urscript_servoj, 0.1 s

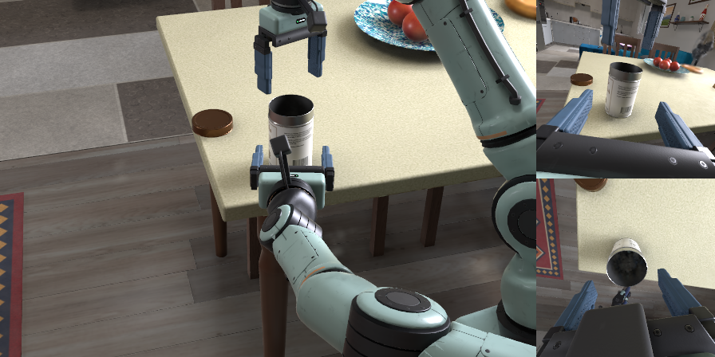R joints 46 15 -30 75 12 71 -8, 108 -650 932, 0 0 -100, -94 -34 0, 94. L joints -34 93 46 63 56 19 43, 139 -526 856, -29 -95 -10, -96 29 0, 94. Torso joints 263. Camera 421 394 1497, -21 -79 -58, -97 26 0
servoj([0.8078, 0.2584, -0.5290, 1.3025, 0.2038, 1.2371, -0.1349]) # right
rq_move(0) # right
servoj([-0.5980, 1.6168, 0.7974, 1.0957, 0.9811, 0.3318, 0.7443]) # left
rq_move(0) # left
set_torso([0.263])

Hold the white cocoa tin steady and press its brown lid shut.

servoj([0.8196, 0.2934, -0.5216, 1.3757, 0.2277, 1.1343, -0.1589]) # right
